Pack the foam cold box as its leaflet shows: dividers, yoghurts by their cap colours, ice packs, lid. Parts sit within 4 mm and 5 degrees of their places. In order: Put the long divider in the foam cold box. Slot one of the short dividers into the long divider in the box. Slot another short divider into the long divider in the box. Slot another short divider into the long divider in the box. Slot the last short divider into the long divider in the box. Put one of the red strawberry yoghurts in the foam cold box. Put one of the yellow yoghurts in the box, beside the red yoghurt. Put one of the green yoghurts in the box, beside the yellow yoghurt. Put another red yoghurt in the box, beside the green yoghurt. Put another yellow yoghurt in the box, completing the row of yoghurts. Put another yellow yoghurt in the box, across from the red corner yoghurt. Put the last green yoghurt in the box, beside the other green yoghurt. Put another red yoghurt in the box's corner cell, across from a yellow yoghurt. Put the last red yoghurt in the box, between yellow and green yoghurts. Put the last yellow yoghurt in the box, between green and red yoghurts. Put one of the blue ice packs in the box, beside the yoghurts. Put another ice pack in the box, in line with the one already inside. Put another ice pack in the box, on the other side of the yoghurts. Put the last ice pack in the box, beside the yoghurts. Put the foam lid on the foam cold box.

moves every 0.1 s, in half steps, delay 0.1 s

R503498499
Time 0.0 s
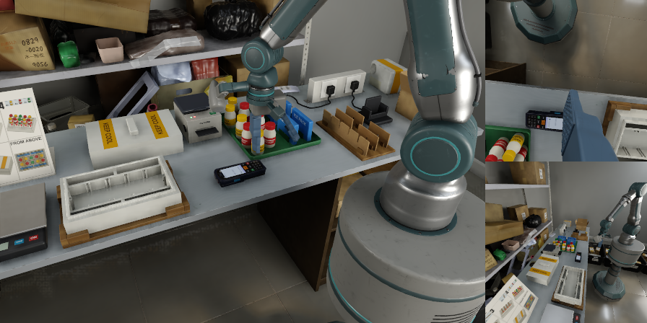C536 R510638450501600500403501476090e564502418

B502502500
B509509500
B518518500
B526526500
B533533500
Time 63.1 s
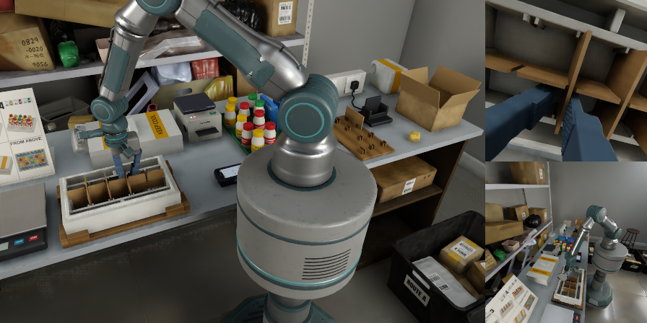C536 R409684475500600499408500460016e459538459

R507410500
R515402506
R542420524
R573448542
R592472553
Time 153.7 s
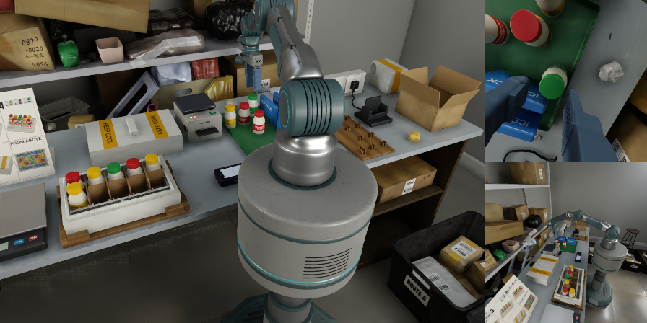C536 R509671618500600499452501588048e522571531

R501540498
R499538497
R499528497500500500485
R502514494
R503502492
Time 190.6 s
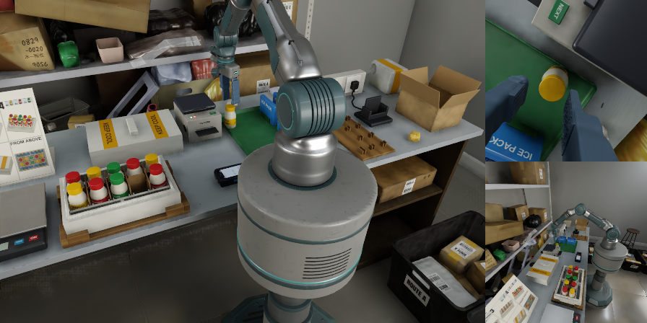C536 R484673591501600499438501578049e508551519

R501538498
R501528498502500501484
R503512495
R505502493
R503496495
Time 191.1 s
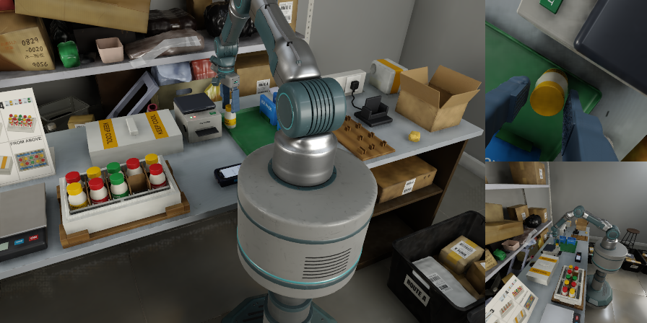C536 R484681590500600500438501578038e508554521

hold
hold
R501496498500500500492
hold
hold
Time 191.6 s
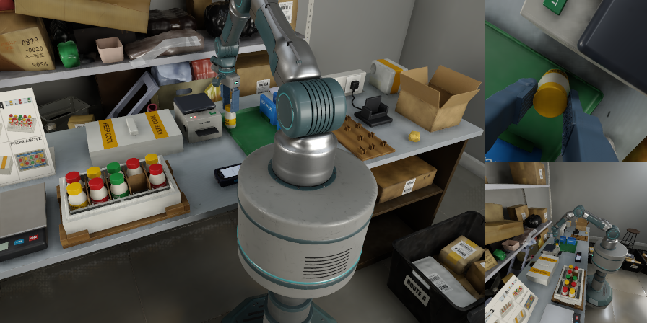C536 R485681590500600500438500578038e508554521

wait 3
R501494498
hold
R501496498
hold
R501494498
R501474498
R501452498
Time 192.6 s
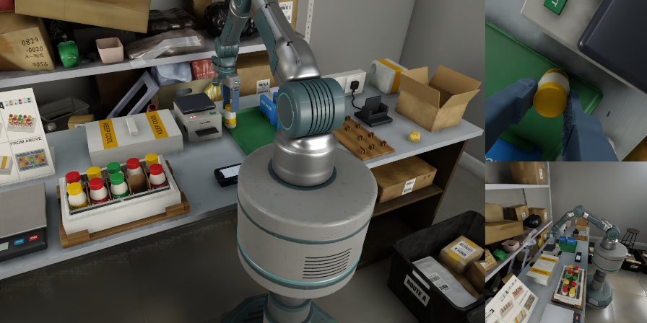C536 R485680590500600500438501578038e508552520

R502424497
R502402497
R502390497
R499392494
R490404479498498499500
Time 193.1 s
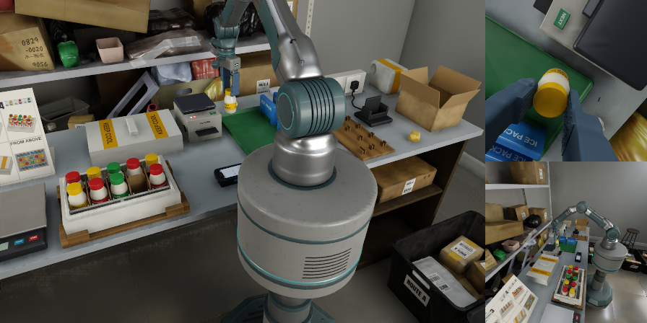C536 R485657590500600500438500578038e510539513

R479418457
R464444432500494500500
R453468412500490500500
R449486405497488501500
R449494405497488501500
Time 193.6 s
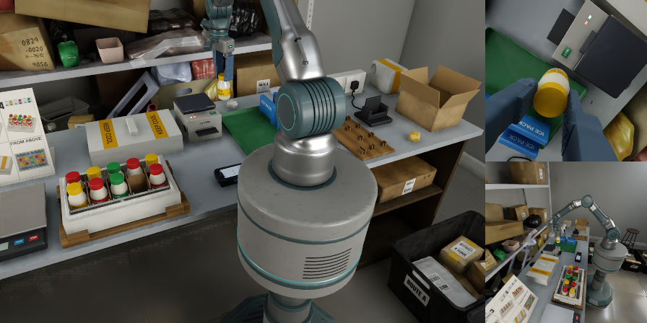C536 R476642574500600500434500575038e507525498

R449498405499488502500
R450496403500488500500
R450496403500488500500
R450498403497486501500
R452498404497486501500
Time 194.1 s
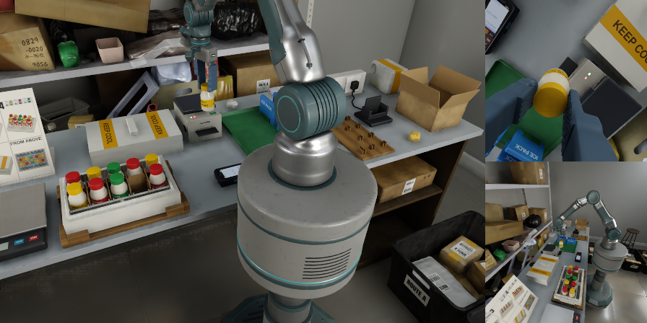C536 R462642549500600501425500567038e502516485

R452496404499486502500
R450496403499486502500
R452496404497486501500
R451496406497486501500
R451498406499486502500
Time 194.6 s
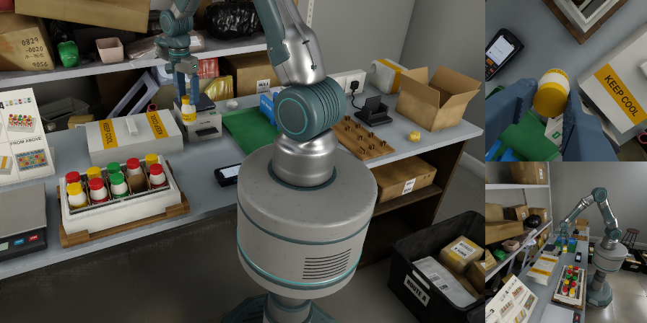C536 R448642523500600500417500556038e497512472

R450498403499486502500
R450496403499486502500
R449496405500486500500
R451498406498486499500
R452498404497488501500
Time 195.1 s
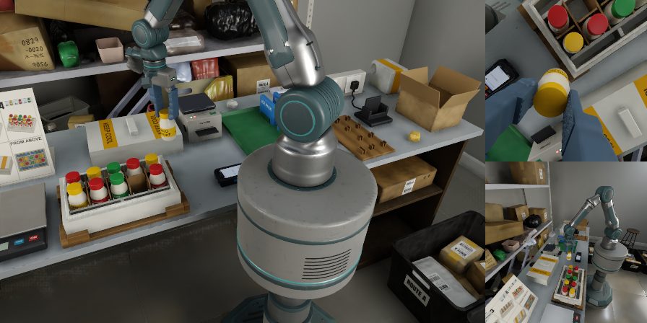C536 R434642498500600501411500545038e491510460

R450498403499490502500
R450500403499490502500
R451506409499492502500
R460514424
R471518444
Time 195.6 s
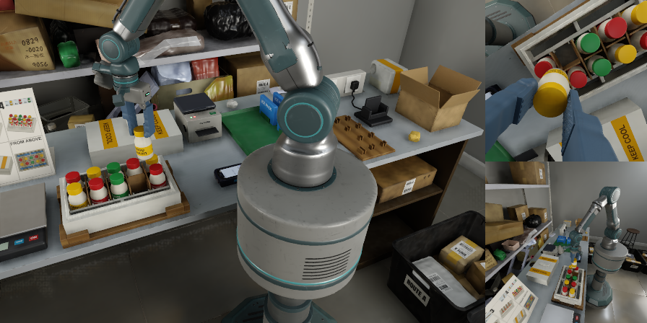C536 R420643473500600501407499537038e484512450

R486512471497500501500
R497502491
hold
hold
R501520498502500501500
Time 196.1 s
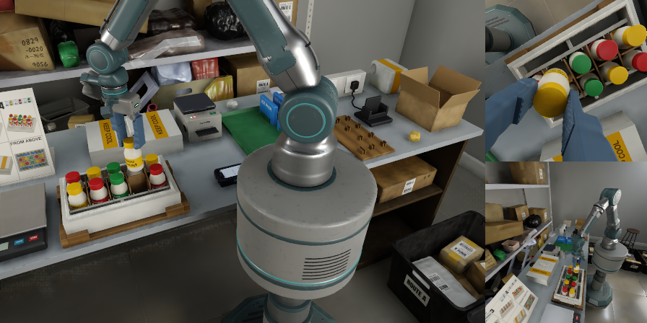C536 R417646468500600500407500537038e482513449

R501540498
R503548499501500503500
R503542499
R503538499
R503538499
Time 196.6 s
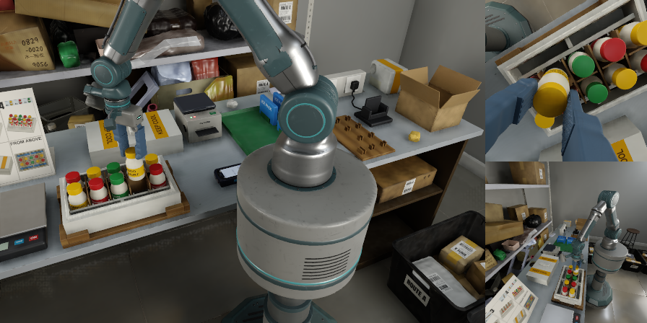C536 R417657468498600501407498537038e475518451

R503544499
R504548498
R502544497
R501538498
R503528499
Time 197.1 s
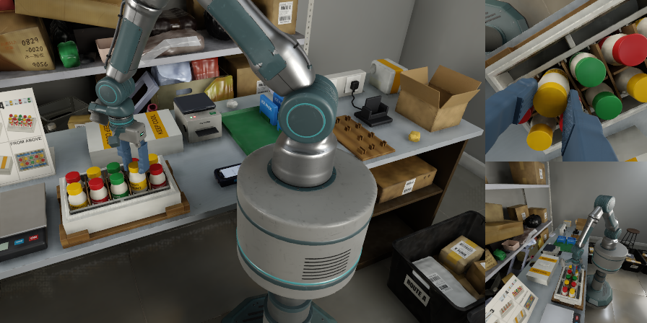C536 R417669467498600501407498537038e468525453

R503520499500500500510
R501508498500500500508
hold
hold
hold
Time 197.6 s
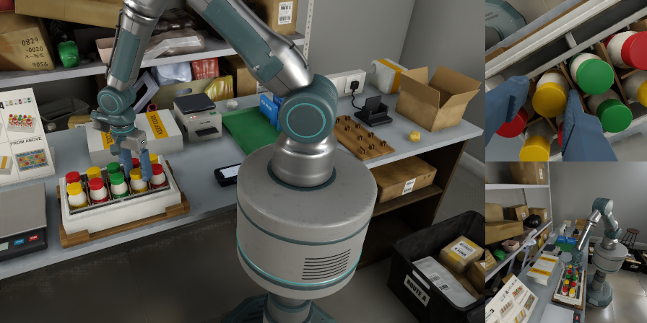C536 R417674468498600501407498537046e466527453

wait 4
R503498499
hold
hold
R503470499
R504438501
R513414506
R526408515500498500500
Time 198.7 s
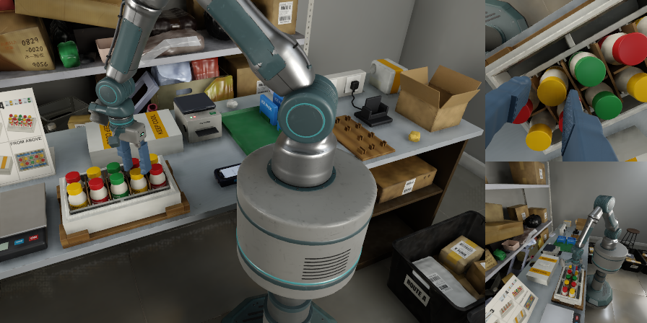C536 R418663468498600501407498537046e473521452

R552430538501494498500
R574460558501488498496
R586482569500486500500
R590492571501484498494
R591496569501484498500
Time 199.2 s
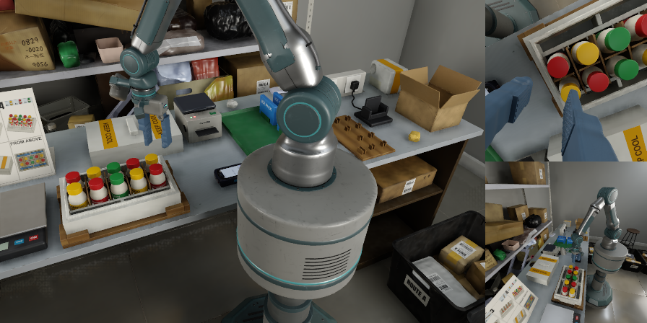C536 R436652483498600501404498527040e489511457

R588498570501482498500
R590500571501482498500
R590500571501482498495
R592498570502480497500
R592498570502480497500
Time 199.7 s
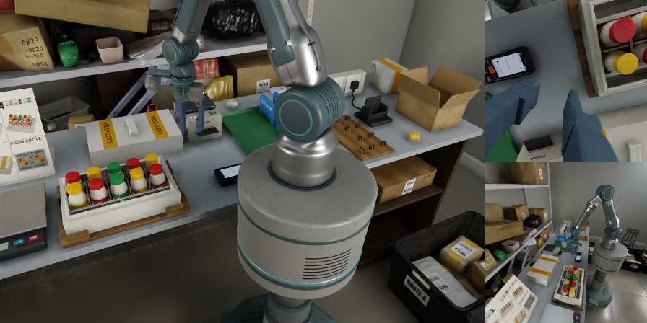C536 R460652502498600500400498510035e501508467

R591498569501480498500
R590498571501480498500
R590498571502480497500
R590500571502480497500
R590500571499480497500
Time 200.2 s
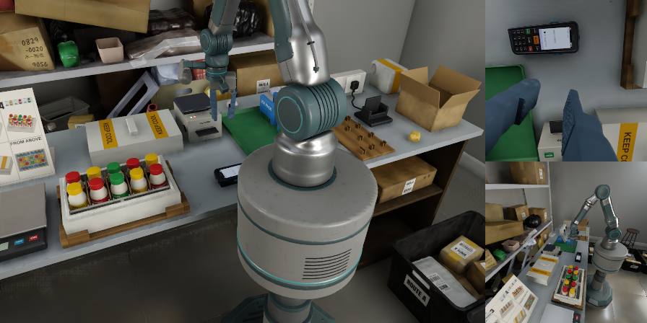C536 R483652521498600500400498491035e512508476

R591498572499480497500
R591498572502482497500
R591498569502482497500
R591498569501482498500
R590498571501482498500
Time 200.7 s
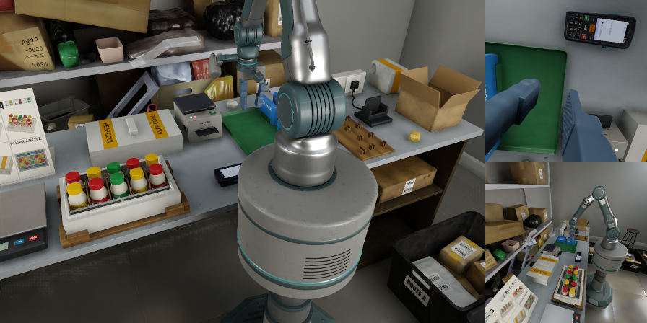C536 R507652540499600499404498473035e523511485

R590500571502484497500
R590502571502484497500
R588512570501486498500
R585522570501490498500
R578542563
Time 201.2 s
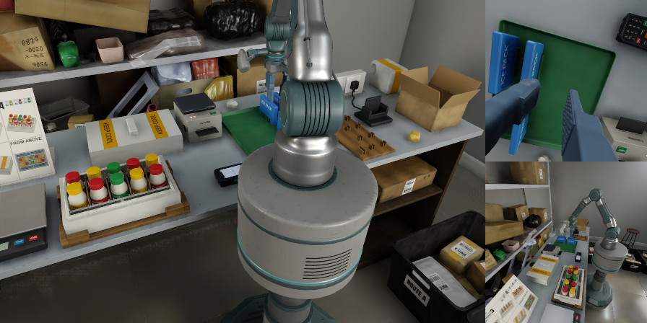C536 R531655559499600499408498461035e534518497

R566560552
R542568534
R519562518
R505536503
R500512500
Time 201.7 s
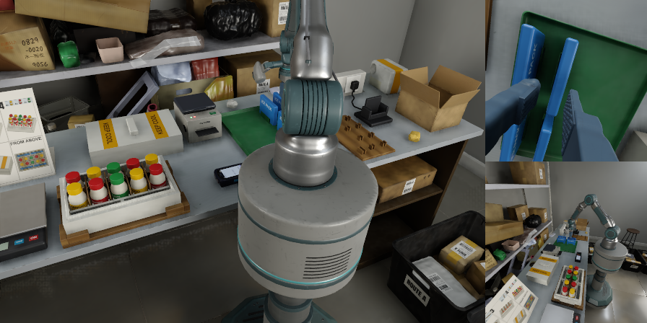C536 R541670567499600499408499460035e540529509

hold
hold
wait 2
R497498498
R494498498
hold
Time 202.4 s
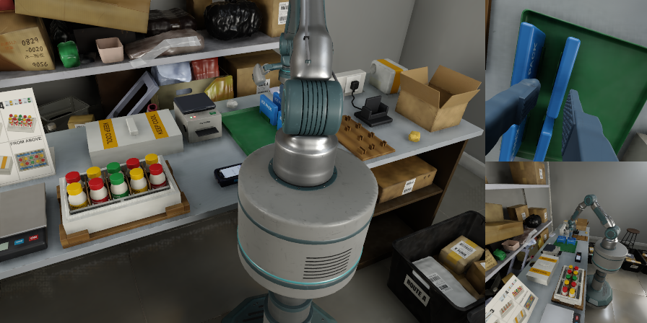C536 R541670567500600499408499460035e539529509

hold
hold
R499512497
R499526497
R501540498
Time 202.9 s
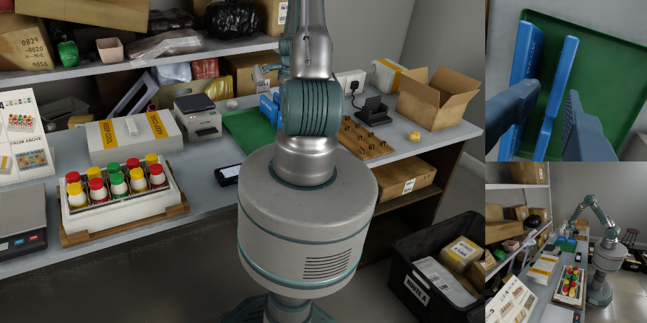C536 R541672567500600499408499460035e539531511

R501542498
R499538497
R499528497500500500479
R501514498
R503504499
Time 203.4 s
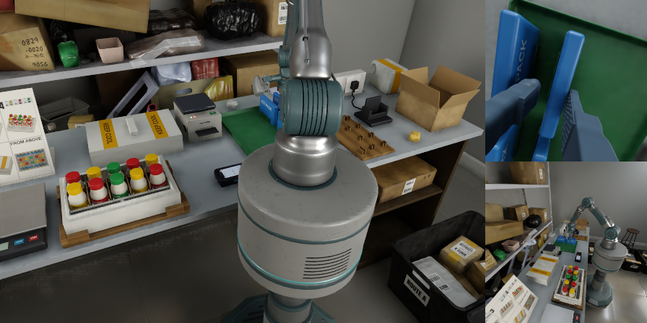C536 R541682567500600499408499460035e540537516

hold
hold
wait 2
R499498497501498498490
hold
R499498497500500500500
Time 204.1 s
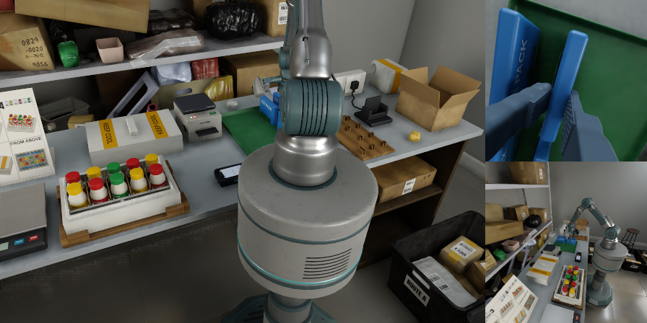C536 R541683567500600499408500460020e540537516

hold
hold
R499474497
R499448497
R497418498
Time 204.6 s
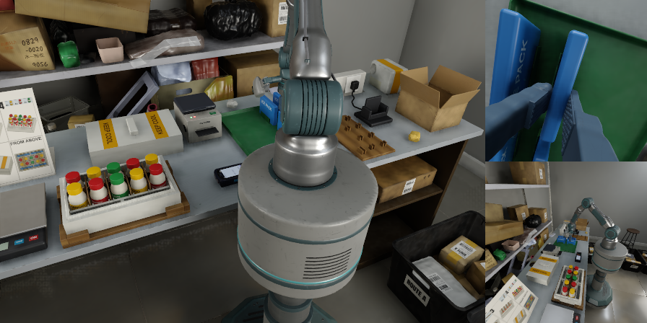C536 R541680567500600499408499460020e540534513

R493400495500498500500
R483392489498490499500
R470396480498484499500
R447412468498480499500
R427430458500478500500
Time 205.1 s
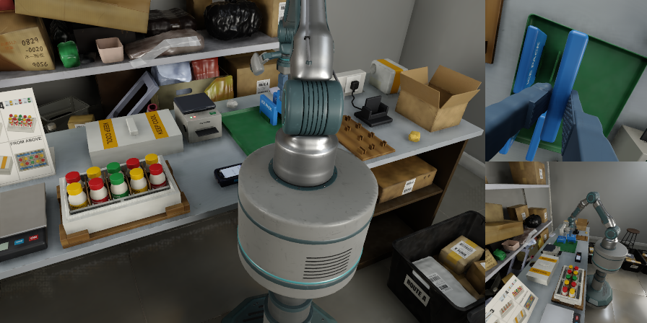C536 R537654565500600499412500453020e536518498

R414454449500476500500
R409474445499476502500
R406488443497476501500
R403494444499474502500
R401498442499472502500
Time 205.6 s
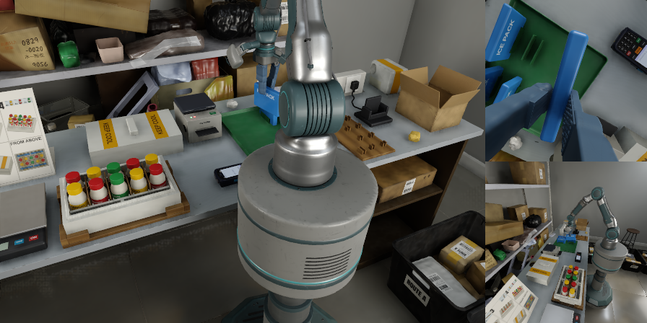C536 R513646551501600499425500434020e525511486

R402498441499472502500
R404498442499472502500
R404498442499472502500
R404498442499470502500
R404498442499470502500
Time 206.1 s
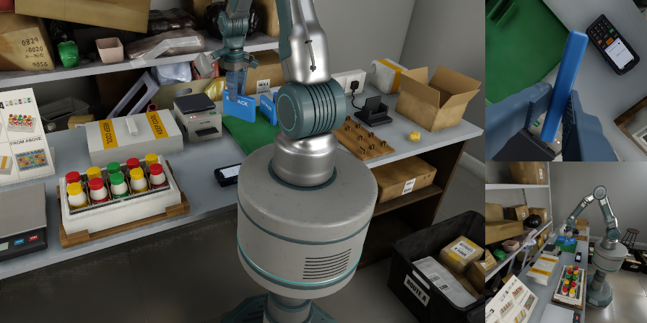C536 R487646536501600499445500417020e513509479

R404498442499470502500
R403498444499470502500
R403498444499470502500
R406498443499470502500
R406496443499470502500
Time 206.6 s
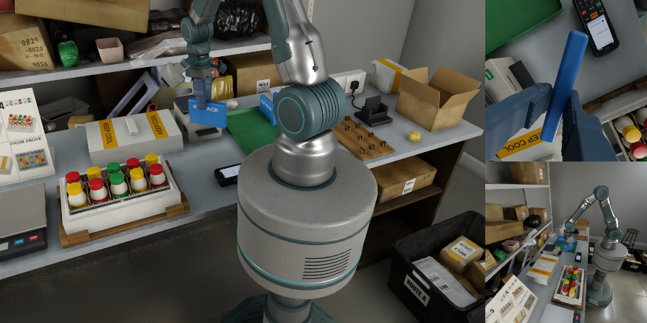C536 R461646521501600499470499405020e501510473

R406496443499472502500
R404498442497472501500
R404498442498470503500
R406498443498472503500
R406496443499472502500
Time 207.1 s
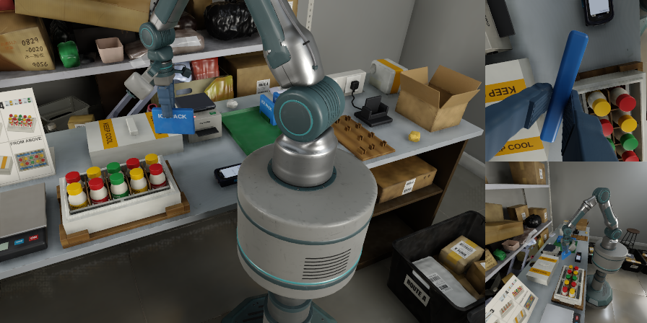C536 R435646506501600498497498400020e488514467

R403496444499472502500
R404498442499474502500
R406498443499476502500
R406496443499476502500
R406496443499476502500
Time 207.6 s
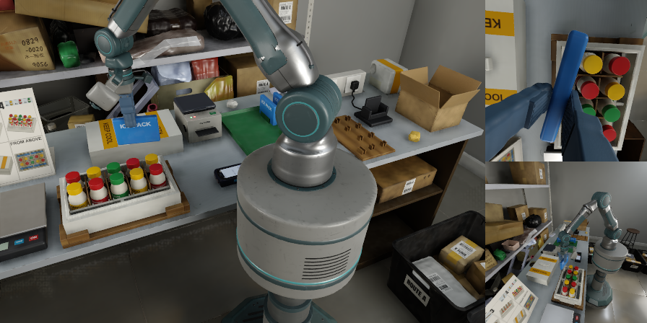C536 R409646491502600498521498402020e474522461

R406498443501478503500
R407500444501480503500
R412502445499482502500
R423510453499488502500
R442514465
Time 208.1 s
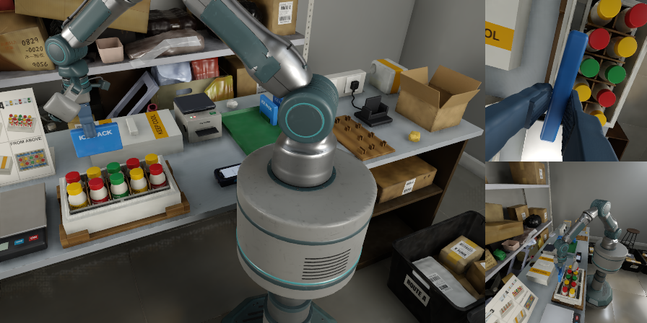C536 R384647476502600498539497408020e460534455

R469508481
hold
hold
hold
hold
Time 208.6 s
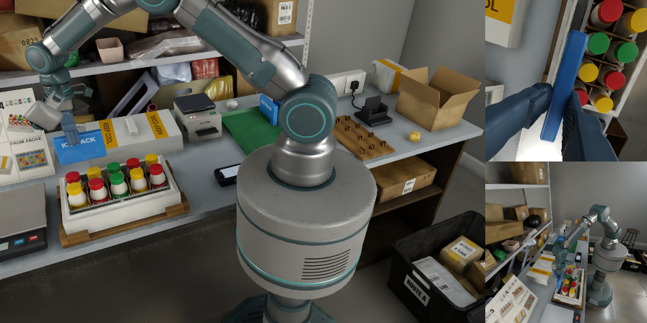C536 R378649473501600498540497408020e458537454

hold
R506496499
hold
R506496499
hold
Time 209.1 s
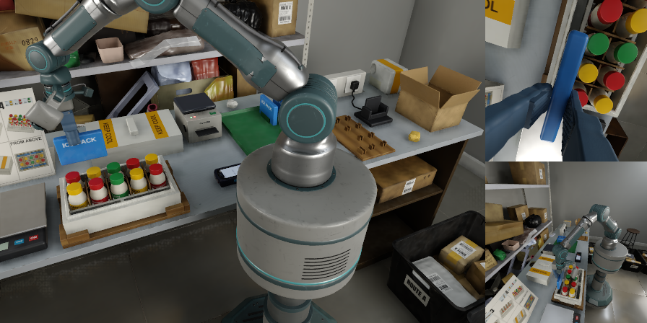C536 R378649473502600498540497408020e458536454

hold
hold
R504522498502500501500
R502548497
R501558498
R500552500
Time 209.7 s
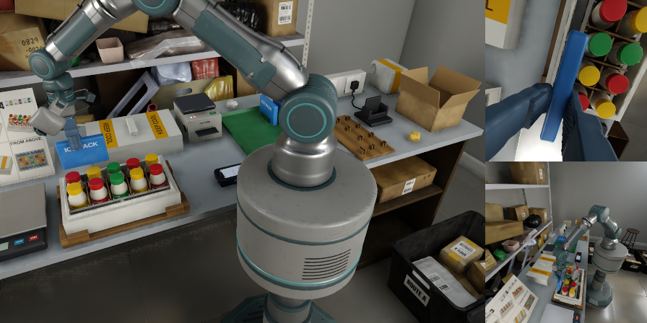C536 R378657473501600498540498408020e455540454

R503548499
R503546499
R503546499
R503548499
R501536498
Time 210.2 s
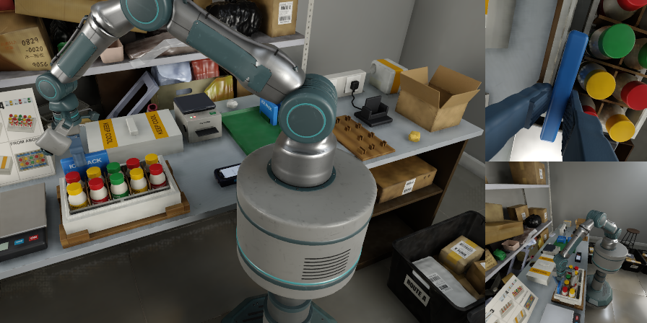C536 R378671473501600498540498408020e451548455

R502524497502500501510
R502508497
R505500496
hold
hold
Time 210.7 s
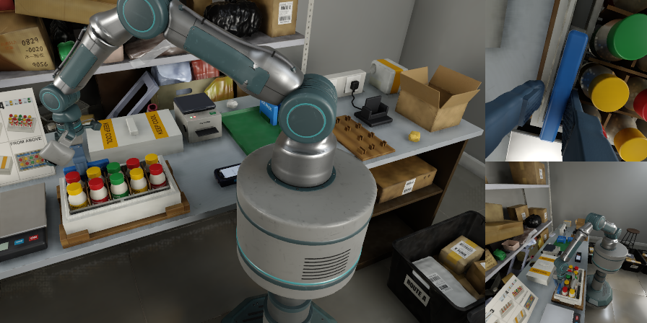C536 R379676473501600499540499408030e450550455

hold
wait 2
R503470499
R504440501
R509412504
R523406513498502499500
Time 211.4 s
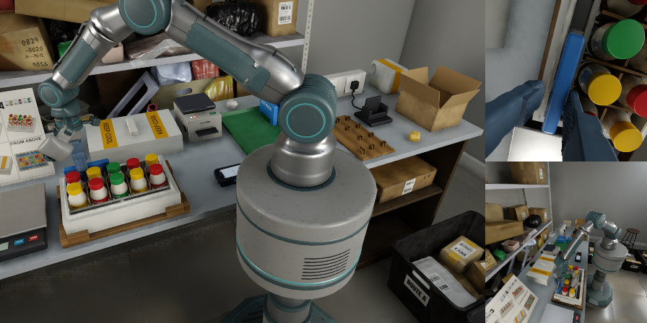C536 R379668473501600499540499408030e453543455

R546426536498508499500
R572456558500516500500
R585478570500522500500
R587488571501524498500
R585494570501526498500
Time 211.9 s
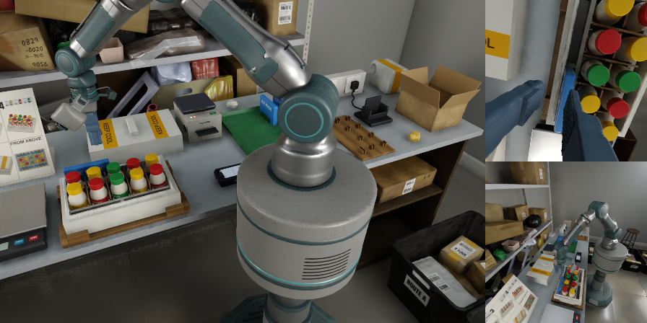C536 R395654486500600498528498404030e466530462

R585498570501526498503
R589498572501528498500
R589498572501528498500
R587496571501528498500
R587498571501530498500
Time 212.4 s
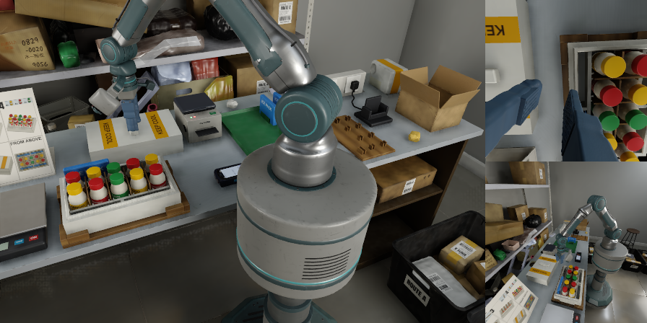C536 R418654506500600498503498400033e478523471

R587496571501532498500
R587496571501532498500
R587498571501530498500
R587498571503532499500
R587498571503532499500
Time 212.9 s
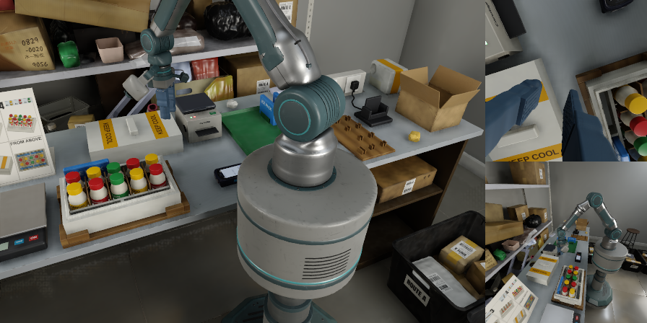C536 R441654525500600498474498404033e490521481

R587496571501532498500
R587498571501532498500
R587498571501532498500
R587498571501530498500
R587496571501530498500
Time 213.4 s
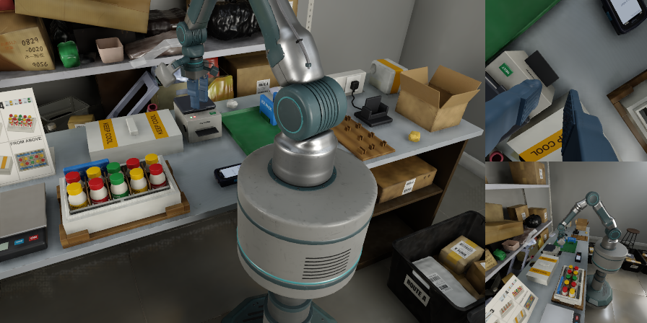C536 R464654545500600498446498416033e501521491

R587496571503530499500
R587498571503530499500
R587498571501530498500
R587498571501530498500
R587496571501528498500
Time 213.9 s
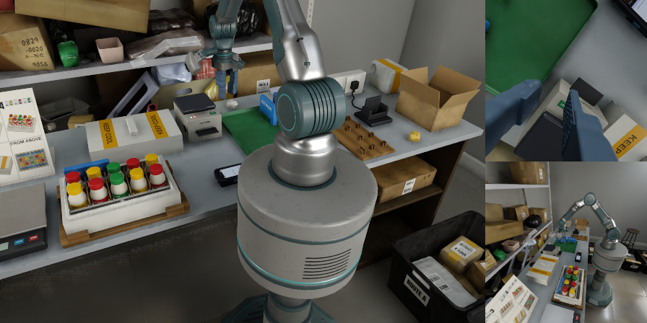C536 R487654564500600498424499435033e513525501

R587496571501526498500
R587498571501524498500
R585502570503524499500
R584508572503522499500
R582516568501516498500
